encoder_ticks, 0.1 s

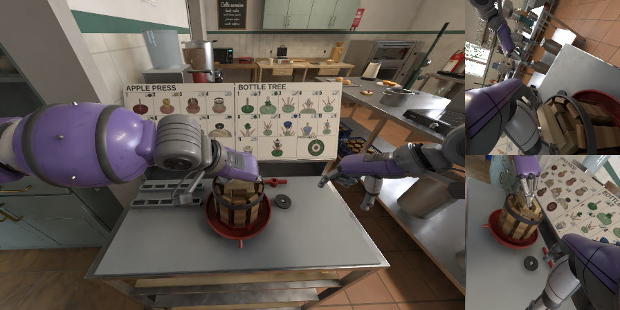R joints 89 110 -74 131 104 -49 -17, 323 -343 196, 0 0 -100, 82 57 0, 58, tips 15 -3 125, 15 97 125, 6 43 74, -10 40 66. L joints 113 27 -96 119 67 -44 -6, 414 -96 205, 48 -8 -88, 17 99 -1, 47, tips 15 -5 124, 15 -90 126, 6 -45 63, -10 -43 56. Torso joints 492. Base. Head -12 38. Camera 137 -18 518, 77 -16 -61, -21 -98 0
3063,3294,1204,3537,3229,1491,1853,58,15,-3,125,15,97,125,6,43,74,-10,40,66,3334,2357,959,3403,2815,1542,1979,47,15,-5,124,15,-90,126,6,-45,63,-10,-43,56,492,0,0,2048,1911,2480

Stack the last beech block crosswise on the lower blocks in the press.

3063,3294,1204,3538,3228,1491,1853,58,15,-3,125,15,97,126,6,43,74,-10,40,66,3325,2352,953,3394,2814,1546,1972,32,16,-29,122,16,-67,124,6,-45,63,-10,-43,56,492,0,0,2048,1912,2480
